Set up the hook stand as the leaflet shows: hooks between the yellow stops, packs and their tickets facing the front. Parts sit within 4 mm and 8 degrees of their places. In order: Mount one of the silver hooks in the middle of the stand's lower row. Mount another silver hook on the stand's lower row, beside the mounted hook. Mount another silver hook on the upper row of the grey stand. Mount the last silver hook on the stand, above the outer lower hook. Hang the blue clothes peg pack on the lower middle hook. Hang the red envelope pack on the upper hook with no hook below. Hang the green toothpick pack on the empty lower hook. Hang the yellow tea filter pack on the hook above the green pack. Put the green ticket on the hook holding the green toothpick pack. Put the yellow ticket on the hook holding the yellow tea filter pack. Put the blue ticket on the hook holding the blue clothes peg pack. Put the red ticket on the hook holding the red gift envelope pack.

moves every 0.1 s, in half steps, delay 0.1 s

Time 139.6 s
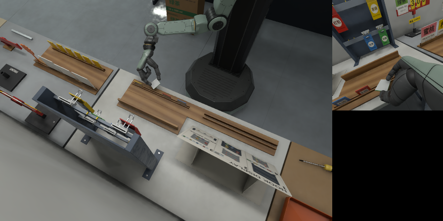C566 R465732396547564439414516451022t520528648i520584649m508555576r487551567e549696463

R497488488534490494500
R497488488536492495500
R499490488536494495500
R497490488535498497500
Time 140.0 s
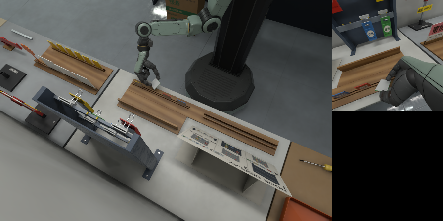C566 R464730394554574461419533452022t520528648i520583649m508555576r487551567e540693458

R499492488536502499500
R499494488537502502500
R499494488536504504500
R501496489535508506500
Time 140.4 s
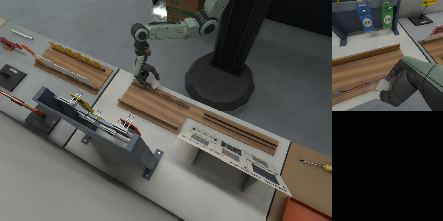C566 R464729393554582482419546464022t520528648i520583649m508555576r487551567e534690451

R501498489534510507500
R501498489531512508500
R501498489530514512500
R503500490532514513500
